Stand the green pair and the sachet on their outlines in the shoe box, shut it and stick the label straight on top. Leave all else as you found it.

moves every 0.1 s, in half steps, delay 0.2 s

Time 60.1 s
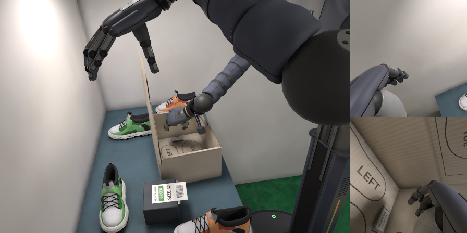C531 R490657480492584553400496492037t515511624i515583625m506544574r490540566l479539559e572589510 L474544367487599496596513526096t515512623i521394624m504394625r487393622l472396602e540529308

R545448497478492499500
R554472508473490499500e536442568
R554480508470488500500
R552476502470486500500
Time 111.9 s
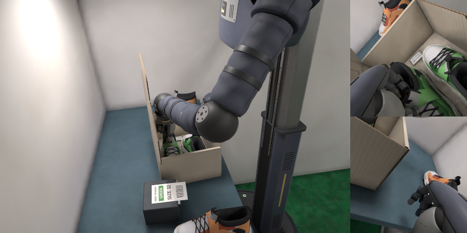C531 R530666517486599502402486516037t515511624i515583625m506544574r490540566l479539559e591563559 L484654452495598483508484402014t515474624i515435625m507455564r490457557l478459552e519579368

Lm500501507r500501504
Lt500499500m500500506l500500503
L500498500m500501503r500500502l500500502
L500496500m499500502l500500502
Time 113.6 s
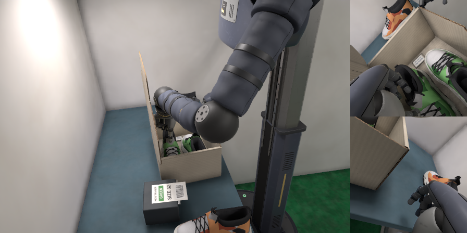C531 R530666517486599502402486516037t515511624i515583625m506544574r490540566l479539559e591563559 L486643451495599484509485402019t515477624i515429625m507456574r490460566l478461559e519576363

L546470442514476498500
L554498428518472499500e591482416
L556500422519472502500
L552490424520472503500
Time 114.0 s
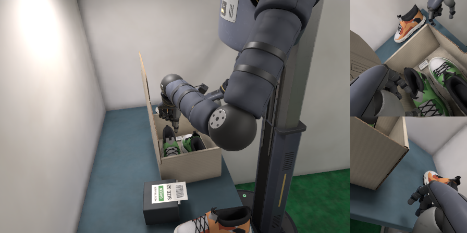C531 R530666517486599502402486516037t515511624i515583625m506544574r490540566l479539559e591563559 L494633442497600492524493403019t515477624i515429625m507456574r490460566l478461559e533572347

L549488429519474505500
L543494437518476503500
L531500456513480502500
L517504475509486502500
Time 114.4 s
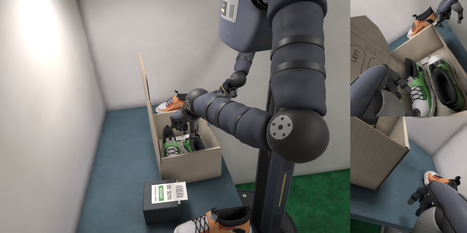C531 R531666517486599502402486516037t515511624i515583625m506544574r490540566l479539559e591563559 L505631426495600507543508410019t515477624i515429625m507456574r490460566l478461559e555563331

L504504491504492501500
L501502498
hold
hold
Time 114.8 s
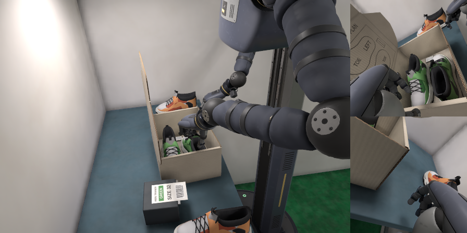C531 R531666517486599502402486516037t515511624i515583625m506544574r490540566l479539559e591563559 L508631421493599512551514415019t515477624i515429625m507456574r490460566l478461559e561560329

R498500499
R485494496499500504500
R450478490498500513500e509506484
R407454487496500522500e519512469
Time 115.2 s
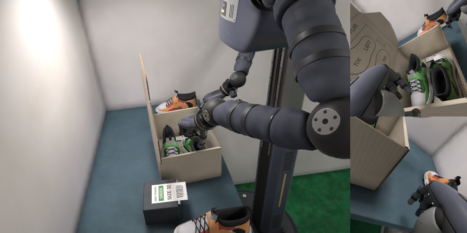C531 R529666517485599502402485516037t515511624i515583625m506544574r490540566l479539559e590563559 L509631421493599512551514415019t515477624i515429625m507456574r490460566l478461559e561560329

R376430491496502532500e521518456
R362410503501502538500e523520447
R370398519507500540500e522520444
R393400535512500537500e520518447
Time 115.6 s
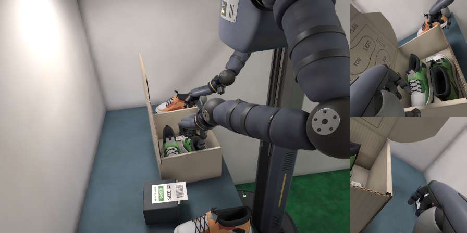C531 R503651515463593500408464517037t515511624i515583625m506544574r490540566l479539559e595567549 L508631421493599512551514415019t515477624i515429625m507456574r490460566l478461559e561560330

R424416538514502528500e515514456 L500500500
R454442528511502518500e507508470
R480472513e504504485
R495492504e501502496
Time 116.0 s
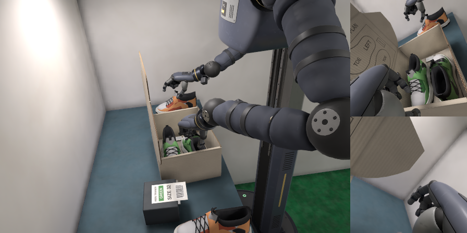C531 R484632523445583509418444513037t515511624i515583625m506544574r490540566l479539559e598570540 L508631421493599512551514415019t515477624i515429625m507456574r490460566l478461559e561560329

R500500500499500502500
R500500500
hold
B496500502
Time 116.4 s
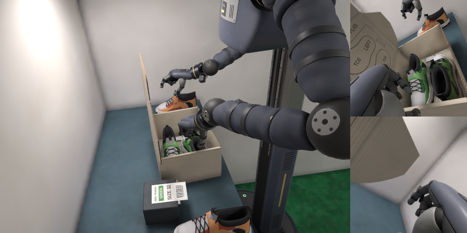C531 R484631523444582509419443513037t515511624i515583625m506544574r490540566l479539559e598570540 L508631421493599512551514415019t515477624i515429625m507456574r490460566l478461559e561560329

B487500506
B474500510
B462499515
B452499519
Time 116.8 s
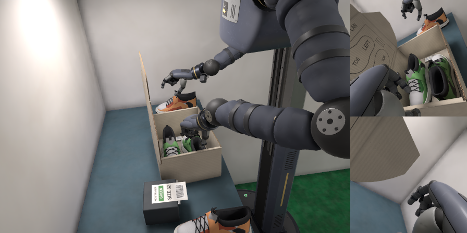C531 R487632523444583508418444512037t515511624i515583625m506544574r490540566l479539559e603570541 L513632421493599512552514416019t515477624i515429625m507456574r490460566l478461559e569560330

B444499520
B440499521
B439499523
B440499522
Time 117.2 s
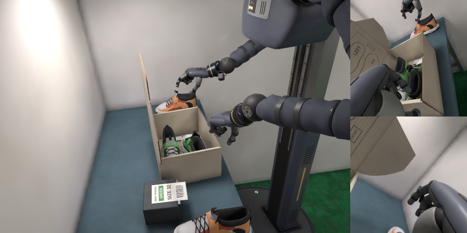C531 R508631523443582504418443507037t515511624i515583625m506544574r490540566l479539559e621570548 L541631423492599511557514419019t515477624i515429625m507456574r490460566l478461559e600560336

B444499521
B452499518
B462499514
L493502500 B473499509
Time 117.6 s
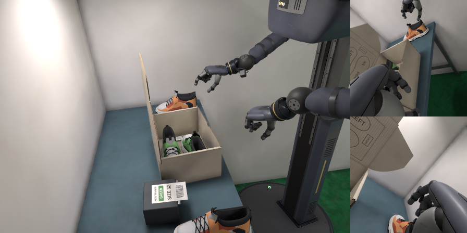C531 R529631525443582501418443501037t515511624i515583625m506544574r490540566l479539559e639570557 L568631427491599511563514423019t515477624i515429625m507456574r490460566l478461559e632560344

B485500504
hold
hold
hold
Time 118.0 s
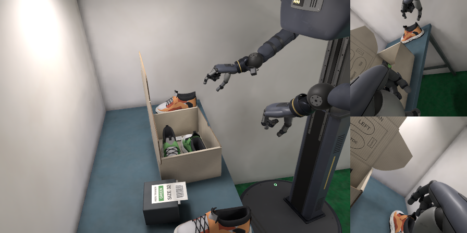C531 R535631526443582500418443500037t515511624i515583625m506544574r490540566l479539559e645570560 L575631429491599510564514424019t515477624i515429625m507456574r490460566l478461559e642560347

hold
hold
hold
Lt500503501i500495501m499500504r500500501
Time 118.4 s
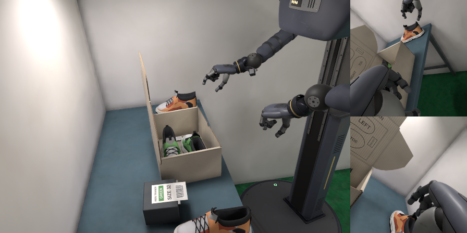C531 R534631525443582500418443500037t515511624i515583625m506544574r490540566l479539559e645570560 L575631428491599511564514424019t515477624i515429625m507456574r490460566l478461559e641560346

Lt499514502i500484502m499498520r500501514l501502506
Lt500526501i502477501m498478542r498489539l501500526
Lt500528499i505474498m497445545r497459553l497477546
Lt500522497m498447529r496433538l492441538
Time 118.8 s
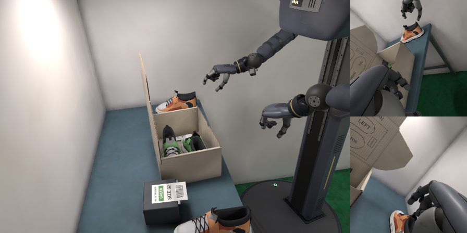C531 R534631525443582500418443500037t515511624i515583625m506544574r490540566l479539559e645570560 L575631428491599511564514424034t515486626i515418627m506457588r490462575l479462563e641560346

Li504490497m500465507r499450516l492438515
Lm501483500r501475501l497463497
Lm501491499r501491498l500488495
Ll500494497
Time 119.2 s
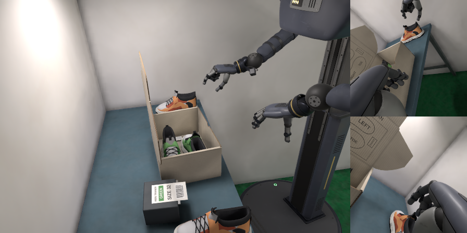C531 R534631525443582500418443500037t515511624i515583625m506544574r490540566l479539559e645570560 L575631428491599511564514424096t515512623i520398625m504399625r487399623l472401605e641560346

Lr500496499
Rt500500501
Rt500498501i500503501m500500503r500500501
Rt500491501i502510501m499501518r500496509l500500502
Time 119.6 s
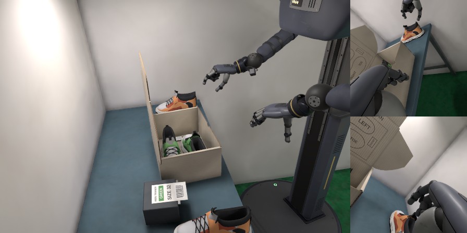C531 R534631525443582500418443500037t515511624i515583625m506544574r490540566l479539559e645570560 L575631428491599511564514424096t515512623i521399626m504394625r488393622l472396603e641560346

Rt500484500i504516500m498520540r498510538l501500524
Rt500481498i505516499m498554545r497543554l497520545
Rt500485498i504510499m499553530r497561543l492555542
Ri502507498m500536509r499552517l492563518
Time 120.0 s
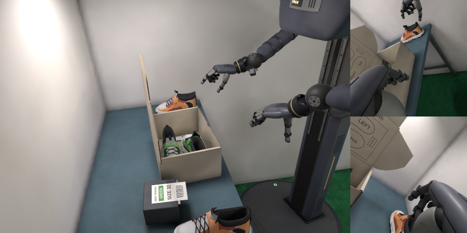C531 R534631525443582500418443500070t515496624i519599626m504564616r488549606l480539586e645570560 L575631428491599511564514424096t515512623i521399626m504394625r488393622l472396602e641560346

Rm500518500r500529500l495539499
Rm500510500r500514498l500517494
Ri500501500m500506500l500507496
hold
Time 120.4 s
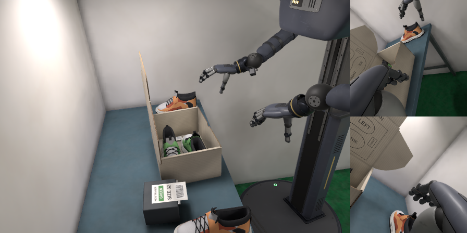C531 R534631525443582500418443500096t515488623i521606624m504604625r487604622l471599605e645570560 L575631428491599511564514424096t515512623i521399626m504394625r488393622l472396602e641560346

Rl500502499
hold
hold
R492492494498500496500t500507502i500489502m500493500r500492500l501495503 L491492496501494498500t500488502i500505500m500508501r500508500l501505503
R478480486496500492500t500512502i500485502m500488500r500488500l501491505e491510498 L481484488502488494500t500483502i500509500m500513501r500512500l501509505
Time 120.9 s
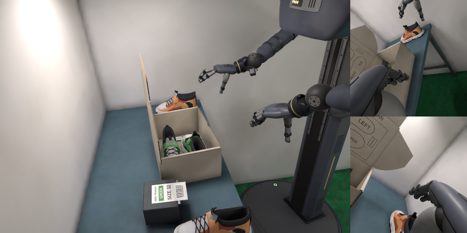C531 R534631525443582500418443500096t515487623i521606624m504606625r487607622l472604602e645570560 L575631428491599511564514424096t515512623i521399626m504394625r488393622l472396602e641560346

R462468474494500491500t500513501i500486500m500488500r500489500e458516529 L464474478504482491500m500512500r500511500l501509504
R449462464497502488500t500511500i500491499m500488500r500489500l500491504e428526546 L446466469506478489500t500490499i501504498m500511499r500511500l500510504
R438456456498504486500t500509500i500491500m500488500r500489500l500490503e408538538 L432460461507476490500t500491500i501506499m500511500r500511500l500512502
R432452451499506484500t500511500i500488500m500488500r500489500l500489502e397550517 L419456454507476490500t500489500i500510500m500512500r500511500l499512501
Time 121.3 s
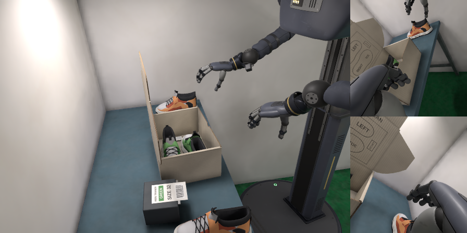C531 R527625520449586498414449502074t515502625i521589625m504592625r487593622l472595607e636574564 L567626424496599513574512434072t515495625i521409626m504408625r488407622l473409608e639559345

R428448453498506483500t500511500i500488500m500488500r500489500l500488501e390554499 L415456450507478490500t500488500i500511500m500512500r500511500l500509499
R428444456498506483500t500509500i500490500m500488500r500488500l500489500e385552486 L415456450509480492500t500490500i500511500m500512500r500512500l500507499
R428440463496506482500t500509500m500495500r500495500l500496500e381544478 L415456453508478493500t500498500i500510500m500505500r500505500l500504500
R429434471492504481500t500499500i500499500r500494500l500496500e378534472 L414456455508478493500t500498500i500505500m500504500r500505500
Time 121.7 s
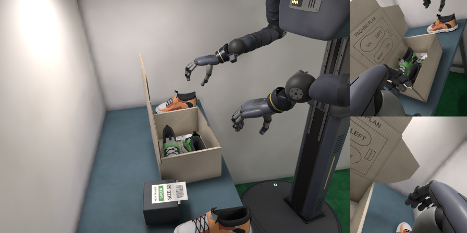C531 R511614510460591498409460507047t515514625i521575625m504576626r487578622l472579610e612585565 L549616414500598519585510448045t515482625i521421626m504424625r488422622l473422609e631555343

R427432480489502479500t500503499i500497499m500498499 L413456456509476494500t500498499l500501500
R426430489485500476500t500504500i500499500m500497500 L411454458508474496500t500500499i500501500m500501500r500501500
R425430496483498477500t500504500i500498500m500499500 L412454461509474494500t500496499i500504499m500501499r500501500
R425432503481494478500t500501500i500501500m500499500 L412454461511472496500t500501500i500501500m500501500
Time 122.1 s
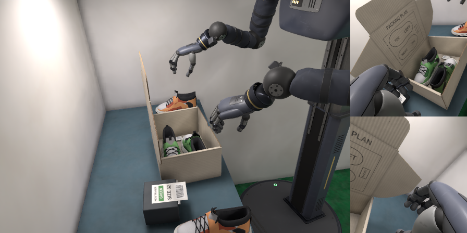C531 R496599505475596491404476511039t515518624i521571625m504573625r487573622l472575610e585591559 L529606404501597525593508465038t515480624i521426626m504427625r488426622l473425609e621555343

R420440512479490479500t500501500 L412454461512470497500t500497500i500502500
R416446524477488480500 L413454462512468497500t501493499i500504499m500502500
R416460534476482485500 L414454465514468495500t500500501i500499500m499500500
R417476540476478489500 L412454463514468495500t500502501i500498500
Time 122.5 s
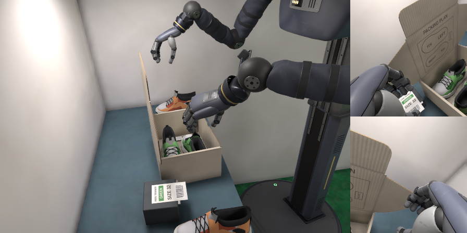C531 R479586507492597475400494507037t515520625i521572625m504572625r487572622l472575610e562585556 L510596396498594534599507488033t515477624i521430625m504428625r488427622l473425609e609555346

R420498540478476493500 L416462461511470496500m500499500
R427518537480476497500 L421472462511472496500e441484521
R443536525484478498500 L434496475511478496500
R461548508488482499500 L452522491508484496500
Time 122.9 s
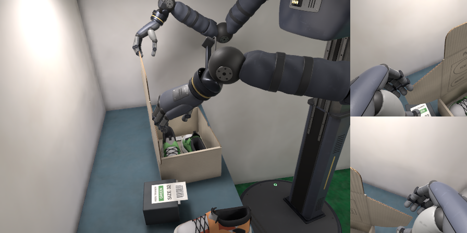C531 R461584515505591459401500489036t515521625i521572625m504572625r487572622l472575610e551578558 L490587388493590543599502512035t515478625i521428625m504428625r488427622l473425609e596552351

R480546497493490500500 L472534504504490498500
R493534492497496500500 L487530508502494501500
R499518494 L498518506
R502506497500500500500 L503506502
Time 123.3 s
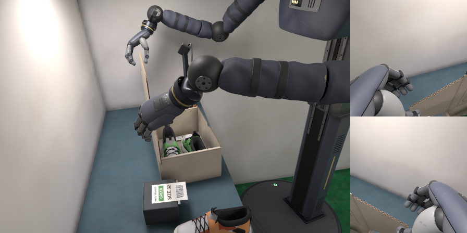C531 R455593515510588454402500480036t515521625i521572625m504572625r487572622l472575610e548577556 L482593388491588546598500520036t515478625i521428625m504428625r488427622l473425609e590554356

R503500500
L500500500
hold
hold
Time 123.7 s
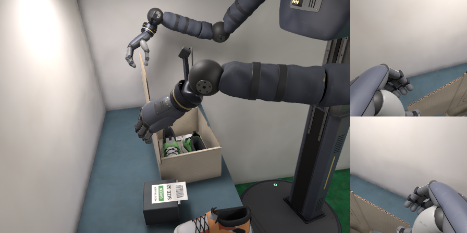C531 R456594515510588454402500479036t515521625i521572625m504572625r487572622l472575610e549577556 L483593388490588546598500521036t515478625i521428625m504428625r488427622l473425609e590555356

R501506498 L500504503
R502514494500498500500 L500512507
R504524488 L498524513500502500500
R505532484499498502500 L495532519
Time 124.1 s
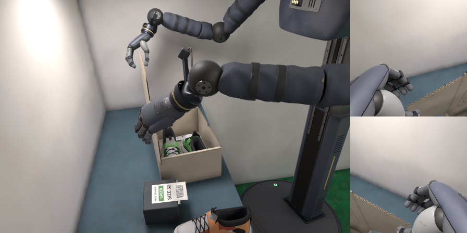C531 R456595514510588454402500479036t515521625i521572625m504572625r487572622l472575610e549578555 L483595389490588546598500521036t515478625i521428625m504428625r488427622l473425609e590556357

R505536481 L496536522
R505534484 L497536518
R504524488 L498526513
R503516492 L500516510
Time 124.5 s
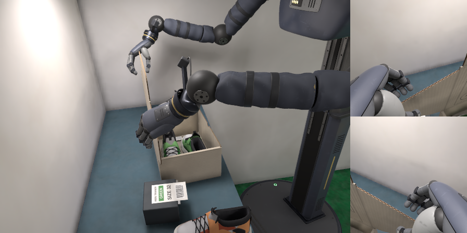C531 R457602511510588454402499478036t515521625i521572625m504572625r487572622l472575610e551581553 L482602393491588546598500520036t515478625i521428625m504428625r488427622l473425609e589559360

R501508496
hold
hold
Rt500505500i500497500m500496500r500495500l500497500 Lt500495500i500503500m500504500r500505500l500504500
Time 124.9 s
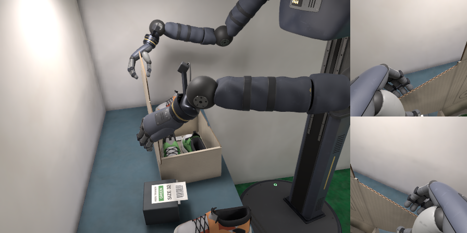C531 R457605509510588454402499478036t515521625i521572625m504572625r487572622l472575610e552581552 L481605394491588546598500520036t515478625i521428625m504428625r488427622l473425609e589560361

Rt500506500i500496500r500494500l500496500 Lt500494500i500504500m500505500r500506500l500505500
Ri500496500m500495500r500494500l500496500 Lt500494500i500504500m500505500r500506500l500505500
Rt500505500i500496500m500495500r500494500l500495500 Lt500495500i500504500m500505500r500506500l500505500
Rt500505500i500496500m500495500r500494500l500495500 Lt500495500i500504500m500505500r500506500l500505500
Rt500505500i500496500m500495500r500494499l500494500 Lt500495500i500504500m500505500r500506500l500505500
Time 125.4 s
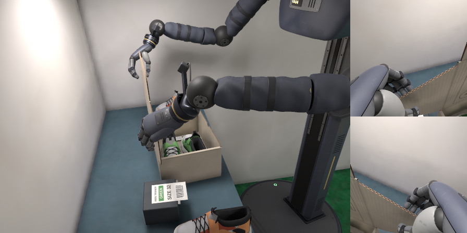C531 R457605509510588454402499478025t515527625i521568625m504566625r487565622l472570610e552581552 L481604394491588546598500520024t515472625i521433625m504434625r488434622l473431609e589560361

Rt500505500i500496500m500495500r500494499l500494500 Lt500495500i500504500m500505500r500506500l500505500
Rt500505500i500496500m500495500r500494500l501494500 Lt500495500i500504500m500505500r500506500l500505500
Rt500505500i500496500m500495500r500495500l501494500 Lt500495500i500504500m500505500r500506500l500505500
Rt500505500i500496500m500495500r500495500l500494500 Lt500495500i500505500m500505500r500506499l500505500
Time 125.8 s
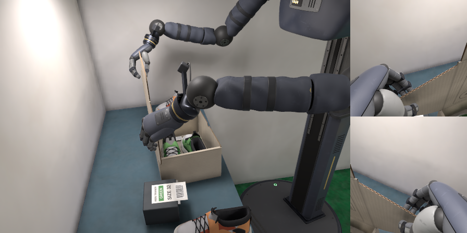C531 R457605509510588454402499478013t515533625i521562625m504560625r487557621l472563610e552581552 L481604394491588546598500520012t515466625i521438625m504440625r488442622l472438609e589560361

Rt500505500i500496500m500495500r500495500l500494500 Lt500495500i500505500m500505500r500506499l500505500
Rt500505500i500496500m500495500l500494500 Lt500495500i500505500m500505500l500505500
Rt500501499i500495500m500495500r500499500 Lt500499500i500505500m500505500r500500499l500505500
Ri500495500 Li500505500m500500499r500499500
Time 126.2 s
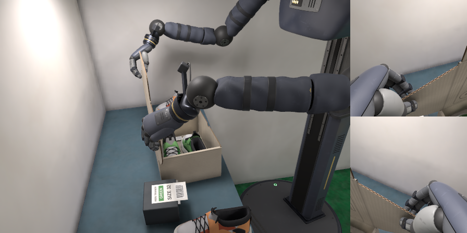C531 R457605509510588454402499478003t515538625i521558625m504554625r487553622l472555610e552581552 L481604394491588546598500520002t515461625i521443625m504446626r487447622l472444609e589560361

Ri500495500m500500499 Lt500496499i500503500m500501499r500501500l501503500
Rt500508498i500498499m500498499r501498499l500497500 Lt501483494i499505497m500504498r500501500l501503500
Rt502521492i500493496m500495497r501497499 Lt503471487i499511494m500508496r501503499
Rt503531486i499487493m500491496r501496498 Lt504464482i499516492m501511495r501505498
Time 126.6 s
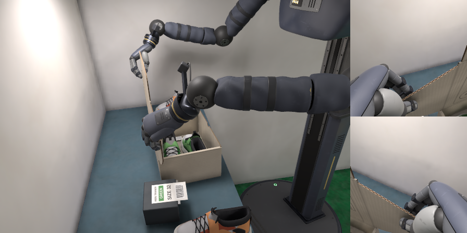C531 R457605509510588454402499478000t515537624i521553625m504553625r487552622l472552610e552581552 L481604394491588546598500520000t515461625i521446626m504447625r487447622l473448609e589560361

Rt504533484i499484492m501490495r501495498 Lt504467483i499517492
Rt504531485
Rm501490495
hold
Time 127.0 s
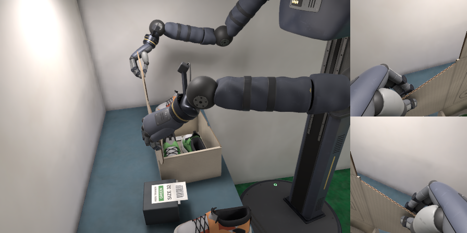C531 R457605509510588454402499478000t516541624i521553625m505552625r488551622l472550610e552581552 L481605394491588546598500520000t516458625i523446625m505447626r488448621l473450609e589560361

Rt503530484
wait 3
L500498503
hold
hold
R506498499500506500500 L503498502500494500500
R510498500501514498500 L508498503500486500500
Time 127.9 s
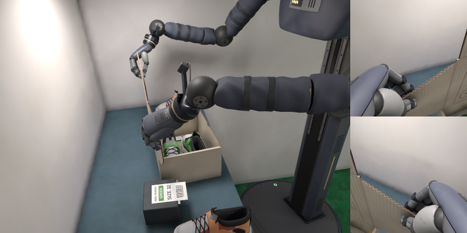C531 R457605509510588454402499478000t516541624i521553625m504552625r488551622l472550610e552581552 L481605394491588546598500520000t516458625i523446625m505447626r488448621l473450609e589560361

R517500501501524498500 L516500505500476500500
R522500501500532500500 L520500507502468501500
R524500501500536500500 L523500510502464501500
R526500499500538500500 L523500510500462500500i496517492r501506497
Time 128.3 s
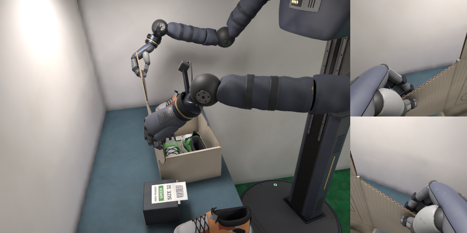C531 R459605510504588453400500491000t516541624i521553625m504552625r488552622l472550610e558585552 L483605395485589544595500533000t516459625i523446625m505447626r488448622l473450609e593562360

R528500499498538499500t503530485m501489494r501494497 L524502511500462500500e517526511
R530500497498538499500 L526502515500462500500e515526514
R532502494501536498500t504530485i499486493 L527500521500464500500e510528520
R534502491501534498500 L527502523501466498500e506528525
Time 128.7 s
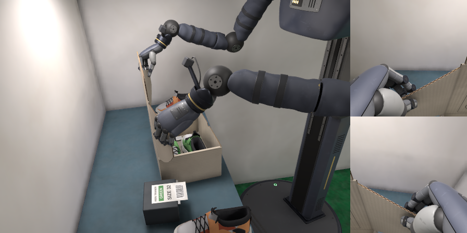C531 R464605510490588454402499519000t515540624i521552624m503553626r488553622l472550610e567591547 L488605397472588538582501558000t516460625i528449624m505447626r488446622l473450609e597568362

R534502488498534499500 L528502526503466500500t504466482i492516491e501528528
R534502485498532499500 L525502529500468500500
R533502483501530498500 L523502530500472500500
R531500479501528498500e523510467 L520502530501474498500i499514493
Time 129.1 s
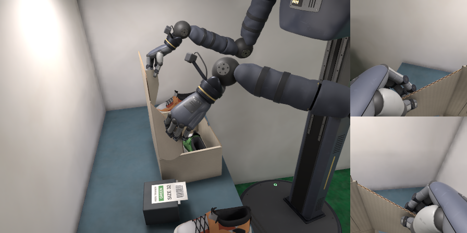C531 R471605508479588458410499544000t515540624i520552624m503553625r488553622l472550610e576596538 L494604401463588530564501577000t515459625i522448624m505447626r488446622l473450609e598574368

R528500476498524499500e514504488 L517502533501476498500
R527500475498520499500e508502499 L515502534500478500500i502514494m500511494
R525500474500520500500e503500500 L513502535500480500500
R523500473501520498500e498500496 L509502537501482498500
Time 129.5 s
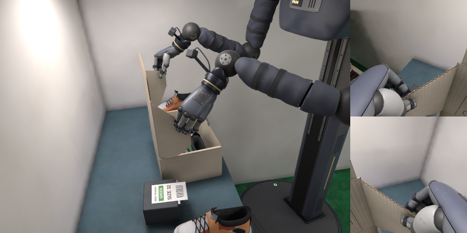C531 R478605503471588463421500561000t515541624i520553624m503552625r488551621l472550610e580598534 L498604408458588522548501588000t515459624i517447624m505447626r488448621l473450609e596579375

R520500470500518497500e492500494 L505502536501482498500t503468483i499517492r500503498
R517500468498518499500i500483492r500498499e488500493 L504500538501482498500
R515500466500518500500e484498491 L501502538500482497500
R514502468500518500500e482498491 L499504537498482499500i502517493r500500501
